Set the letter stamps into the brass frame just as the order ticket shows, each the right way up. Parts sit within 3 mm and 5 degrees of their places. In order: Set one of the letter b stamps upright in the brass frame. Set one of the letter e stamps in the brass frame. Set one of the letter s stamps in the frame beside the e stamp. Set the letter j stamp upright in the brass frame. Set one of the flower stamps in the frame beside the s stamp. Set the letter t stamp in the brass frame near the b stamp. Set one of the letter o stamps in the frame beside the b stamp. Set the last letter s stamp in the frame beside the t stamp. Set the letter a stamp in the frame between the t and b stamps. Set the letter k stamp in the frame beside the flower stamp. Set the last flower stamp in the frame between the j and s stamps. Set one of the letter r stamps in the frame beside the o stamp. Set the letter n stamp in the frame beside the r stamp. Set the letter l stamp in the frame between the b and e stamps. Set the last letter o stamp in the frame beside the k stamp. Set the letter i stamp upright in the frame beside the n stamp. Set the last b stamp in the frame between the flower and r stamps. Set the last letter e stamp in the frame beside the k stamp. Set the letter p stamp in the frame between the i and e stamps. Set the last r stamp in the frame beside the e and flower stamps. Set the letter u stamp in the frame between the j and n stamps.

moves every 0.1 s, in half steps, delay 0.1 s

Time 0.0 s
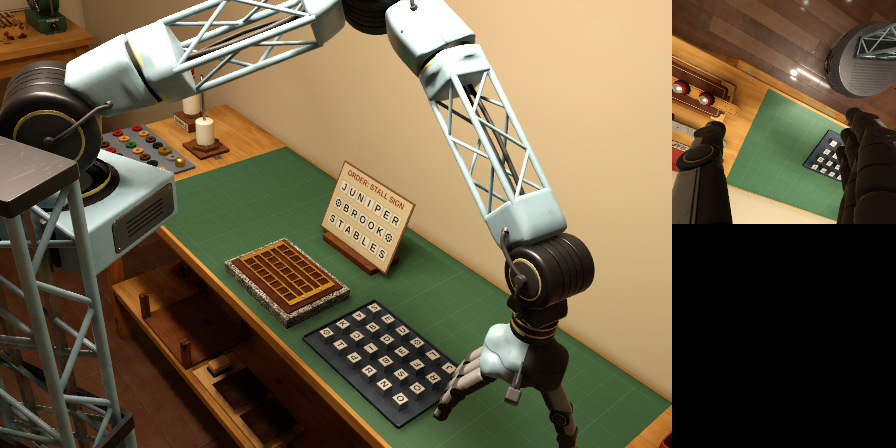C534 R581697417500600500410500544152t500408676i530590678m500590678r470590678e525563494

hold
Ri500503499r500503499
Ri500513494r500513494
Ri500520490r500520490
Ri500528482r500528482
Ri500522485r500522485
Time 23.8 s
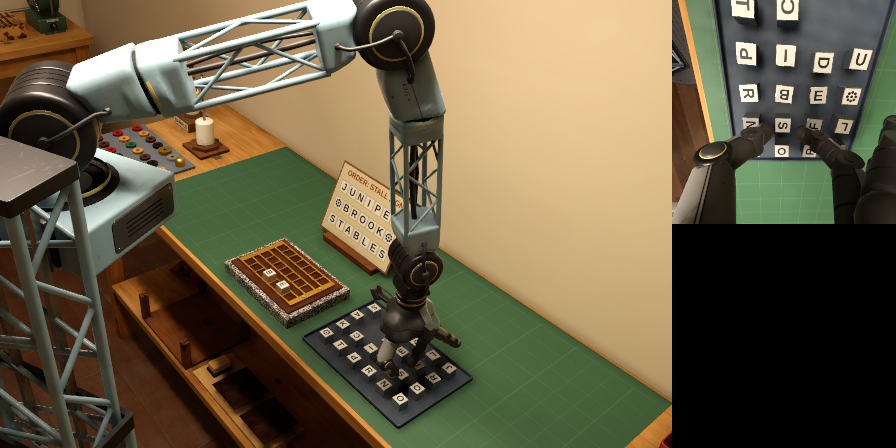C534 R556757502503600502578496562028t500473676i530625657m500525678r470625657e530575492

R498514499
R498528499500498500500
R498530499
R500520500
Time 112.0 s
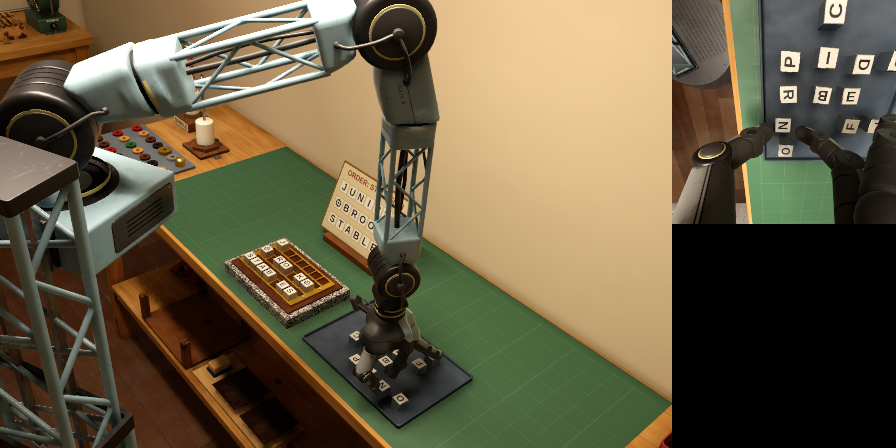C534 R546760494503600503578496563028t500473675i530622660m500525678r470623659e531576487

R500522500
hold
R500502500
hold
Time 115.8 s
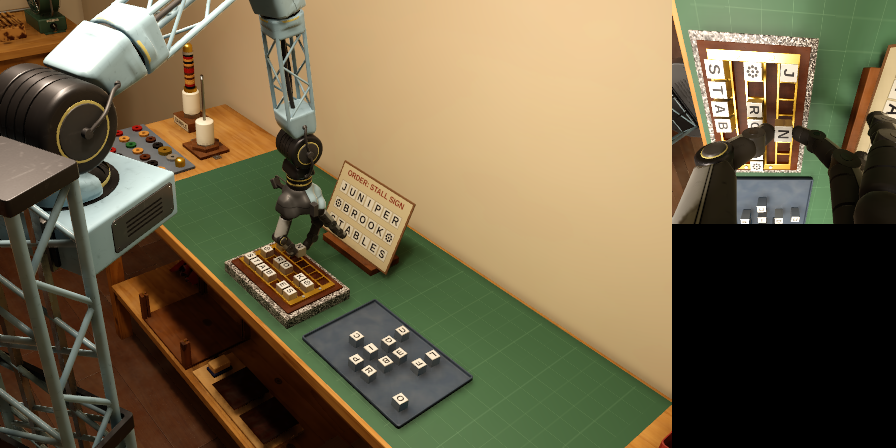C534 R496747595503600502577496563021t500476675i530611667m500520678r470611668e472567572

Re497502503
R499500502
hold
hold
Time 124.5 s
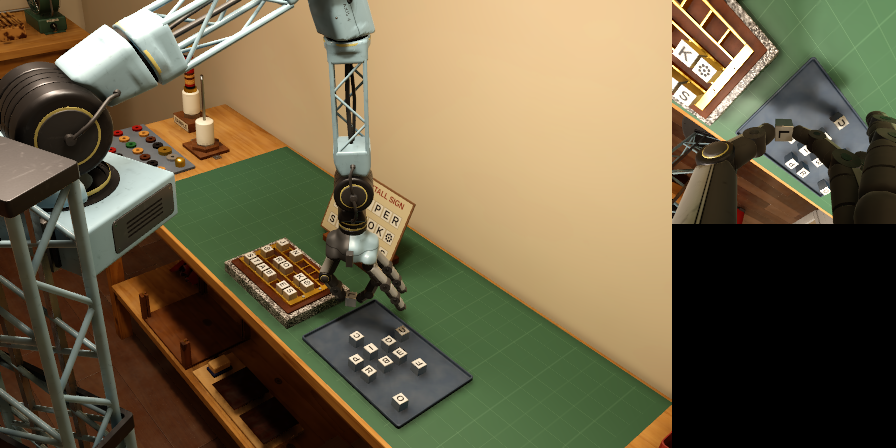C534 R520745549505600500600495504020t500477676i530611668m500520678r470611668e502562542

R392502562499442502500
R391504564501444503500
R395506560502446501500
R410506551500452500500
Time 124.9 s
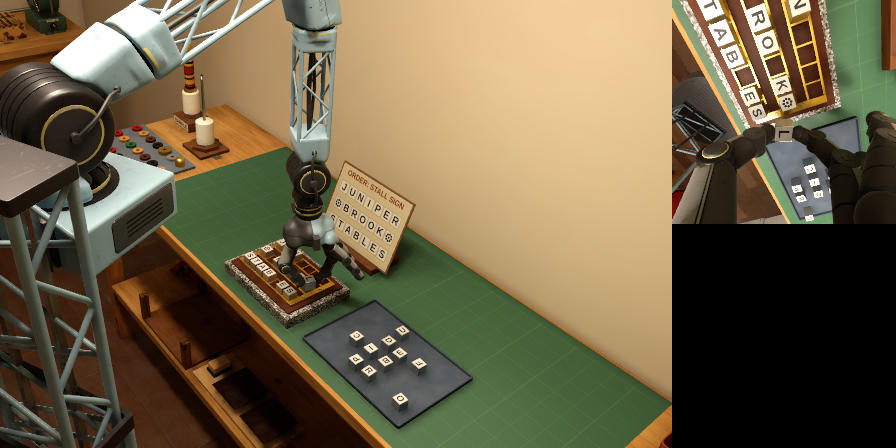C534 R500746561504600502591496541020t500477676i530611668m500520678r470611668e491562554

R428506542500462500500
R453506527501476503500
R477504511501488503500
hold
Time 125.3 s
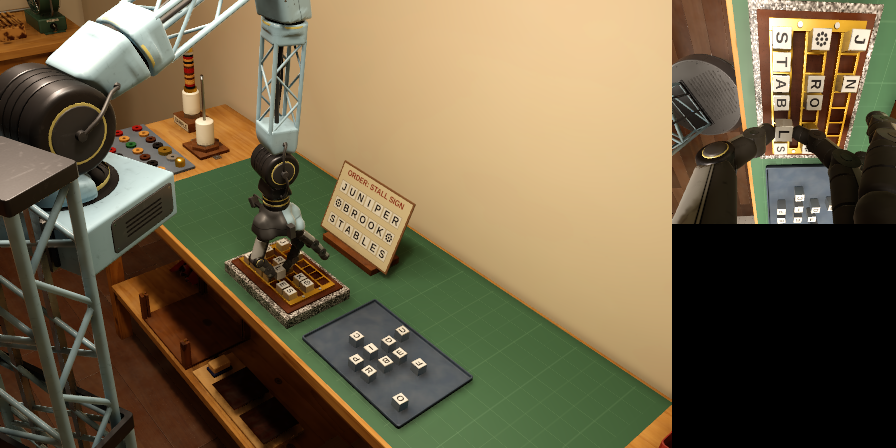C534 R486747569503600503578496562020t500477676i530611668m500520678r470611668e484563561

hold
R500500500500500500500
hold
R500502500
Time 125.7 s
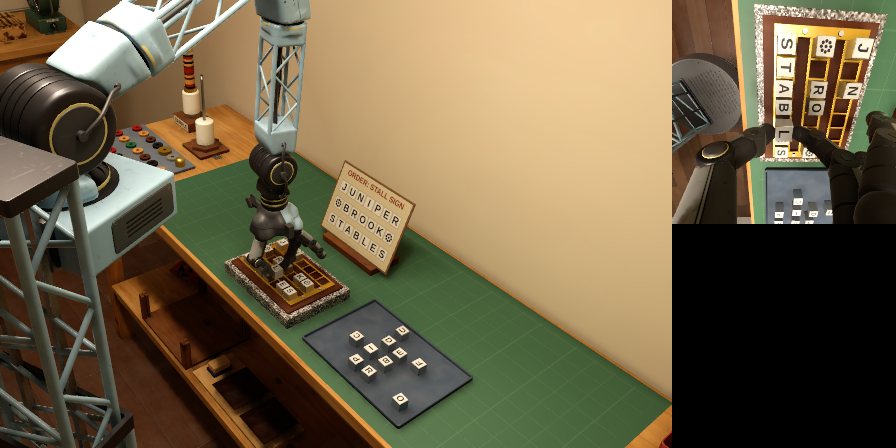C534 R486748569503600503578496563020t500477676i530611668m500520678r470611668e484563561

R500512500
R498522499499502497500
R501526498
R500524500
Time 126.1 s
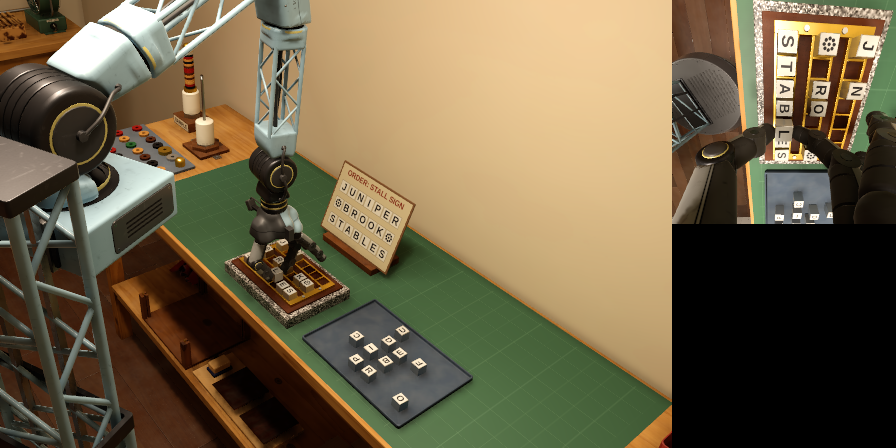C534 R486752569504600502578495562020t500477676i530611668m500520678r470611668e484567563

R501520498
R501516498
R500510500
hold
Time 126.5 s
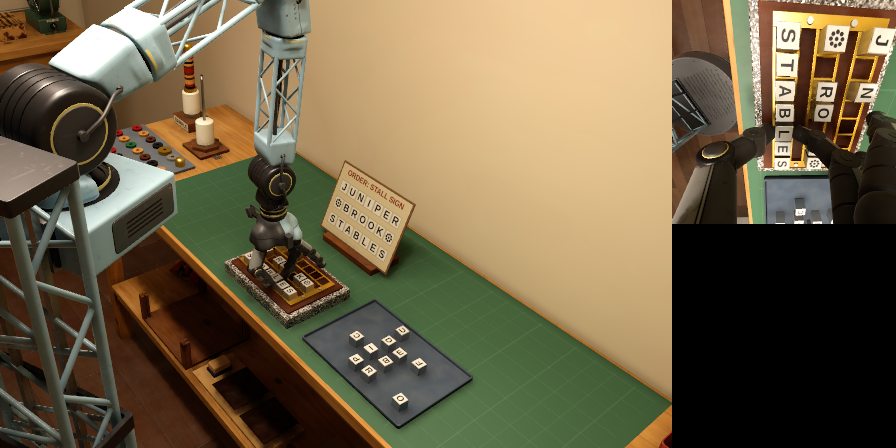C534 R486755569504600502578495562020t500477676i530611668m500520678r470611668e485571564

R500500500
hold
Rt500502500m500496499
Rt500501500m500499500
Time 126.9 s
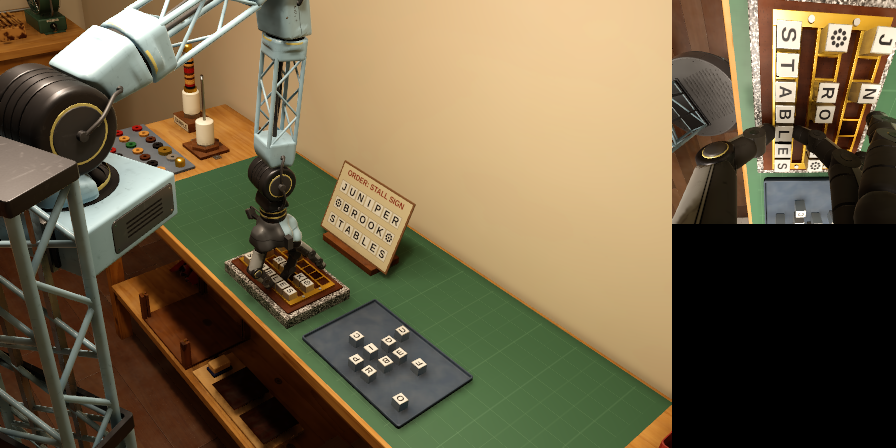C534 R486755569504600502578495562021t500477676i530611668m500520678r470611668e485571564

Rt500499500m500501500
hold
Rt500499500m500501500
Rt500499500m500501500
Rt500497500m500502500
Rm500502500
Rt500499500i500504497m500502500r500504497
Ri500509493r500509493
Ri500511492r500510492
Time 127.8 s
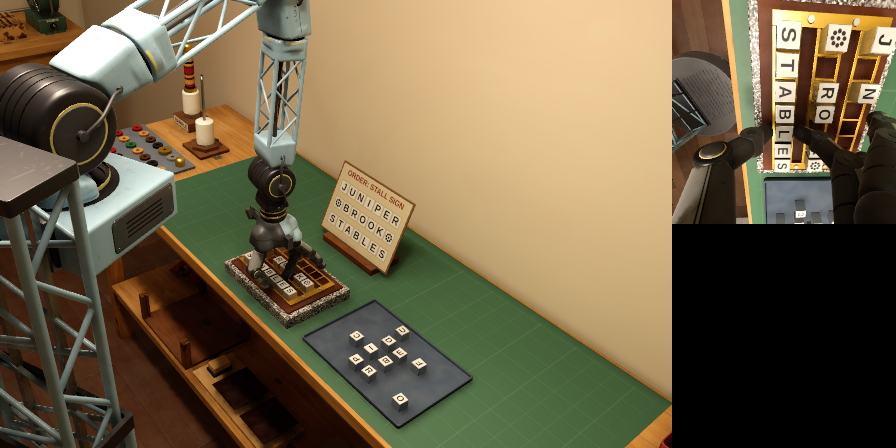C534 R486755569504600502578495562027t500473676i530616664m500524679r470616664e485571564

Ri500509493r500509493
R500498500i500506495r500506495
R500492500
R500486500i500502498r500501499
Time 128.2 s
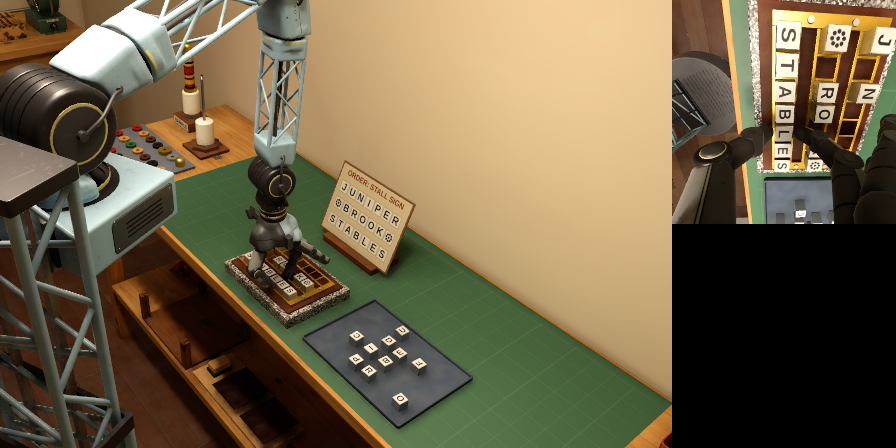C534 R486755569504600502578495562027t500473676i530623658m500524679r470623659e485570564

R504478495r500502498
R511474485i500501499r500503497
R529474465
R549480441
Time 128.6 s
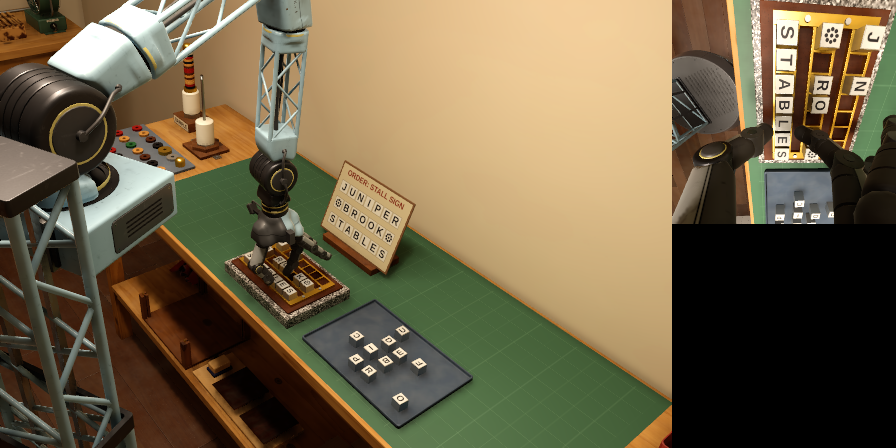C534 R490749564504600502578495562027t500474676i530624657m500524679r470622659e487565560

R566490418499502502500r500504496
R579498406
R584500400502504501500
R583500397
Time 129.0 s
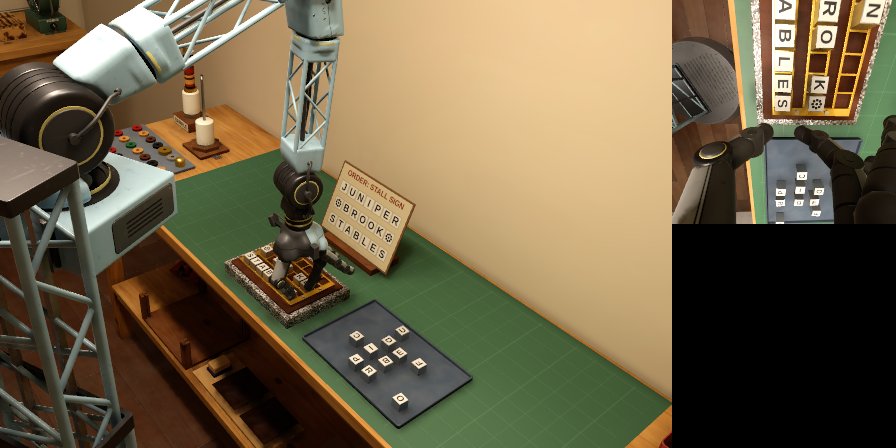C534 R507748543504600503579495561027t500474676i530624657m500524679r470622659e504564541

R584500395500502500500
R583500397500502500500
R584500400500502500500
R585502398500504500500
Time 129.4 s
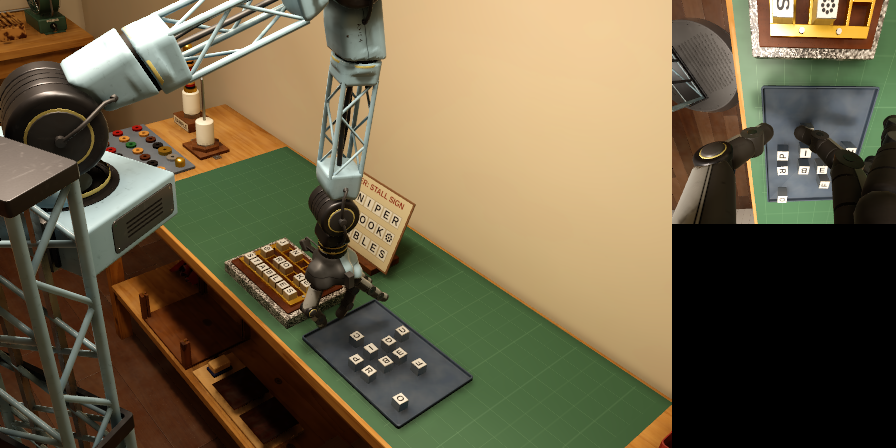C534 R525748521503600503580496560027t500474676i530624657m500524679r470622659e518564518

R583510397
R585516398
R584520400500502500500
R578524402
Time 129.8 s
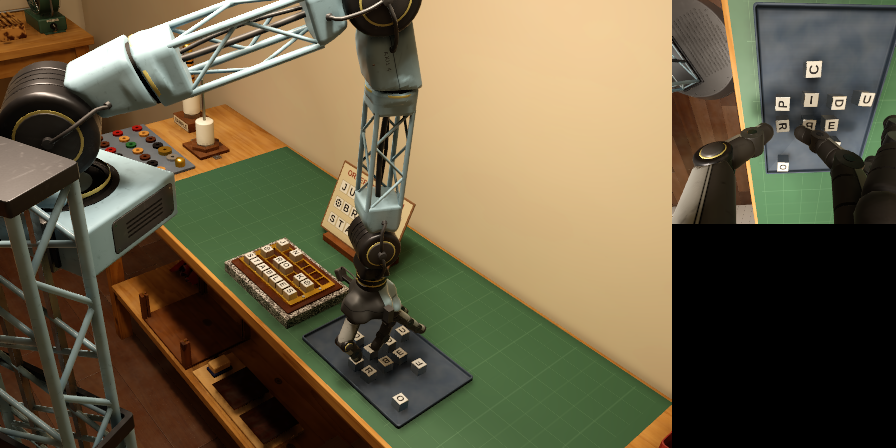C534 R541752501503600503581496559027t500474676i530624657m500524679r470622659e527568494

R569524413501502498500
R556522431
R535516459498502499500
R517510482
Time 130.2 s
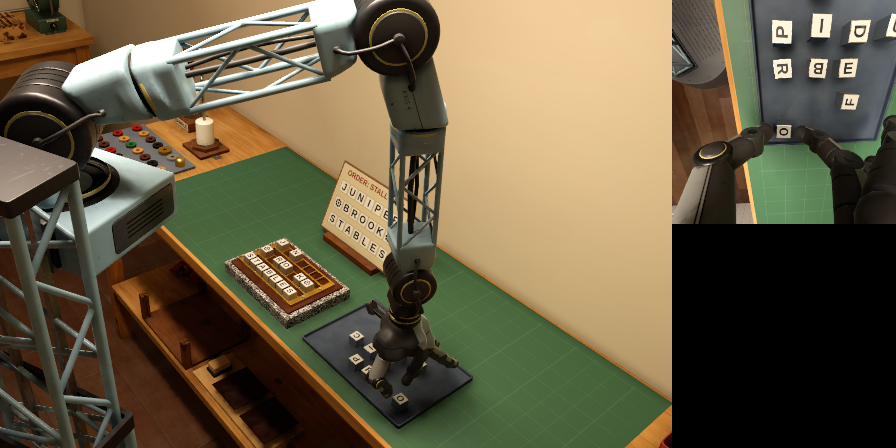C534 R554756486503600502582496558027t500474676i530624657m500524679r470622659e531573479

R506506496
R501502498
hold
hold
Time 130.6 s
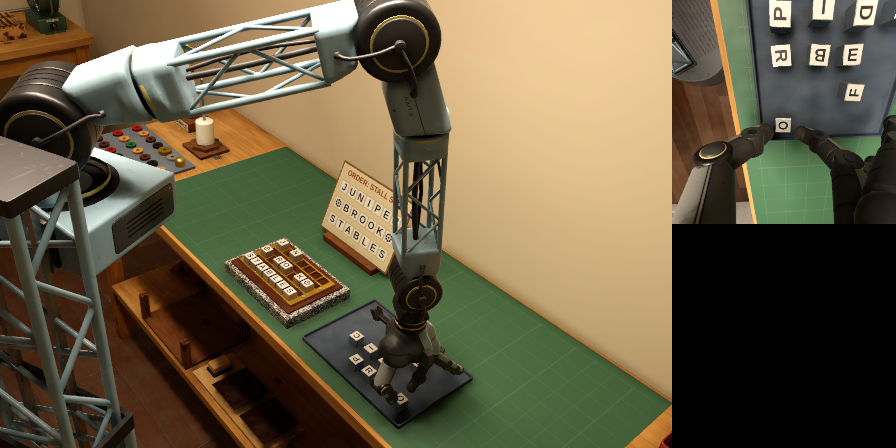C534 R555757485503600502582496558027t500474676i530624657m500524679r470622659e531574479

hold
hold
R500514500
R500528500500498500500
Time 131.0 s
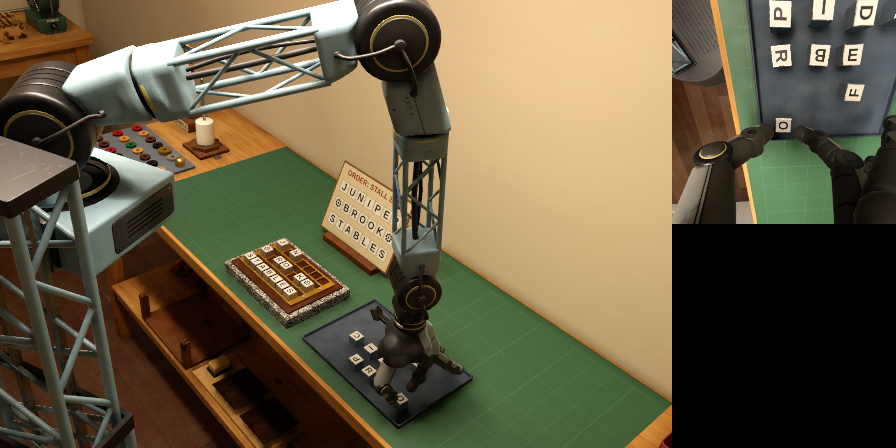C534 R554759485503600502582496558027t500474676i530624657m500524679r470622659e531575479

R500530500
R500522500
R498512499
hold
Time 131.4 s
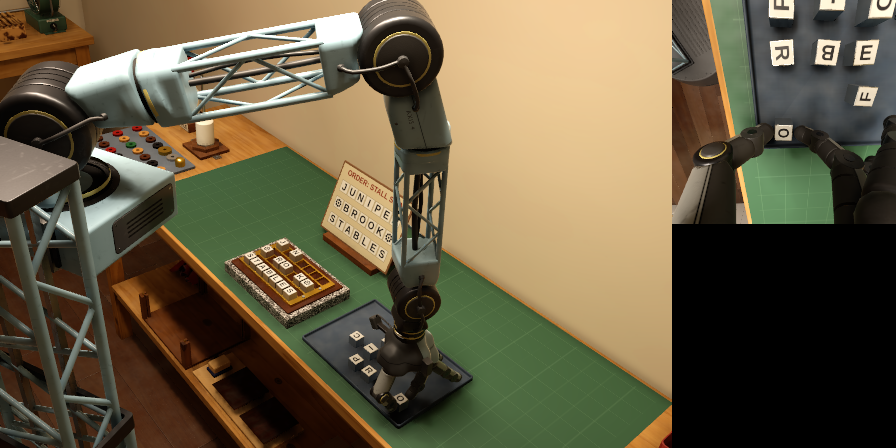C534 R555763485503600502581496558027t500474676i530624657m500524679r470622659e532580479

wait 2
Rt500504500m500495500r500503498
Rt500505500m500494500
Rt500505500m500494500
Rt500501500m500497499r500501499
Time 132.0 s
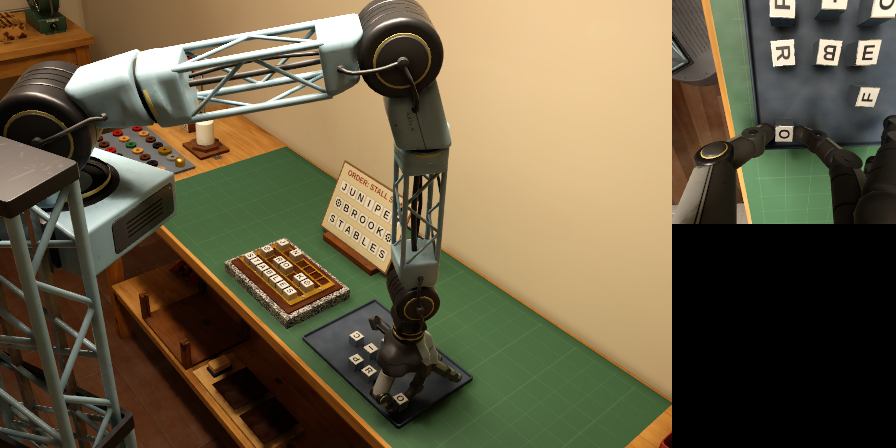C534 R554763485503600502581496558021t500476676i530624657m500521679r470624657e532580479

Rt500502499i500496504m500495498r500496503
Ri500493506r500493506
Rt500505499i500493506m500493498r500493506
Rm500494498r500493505
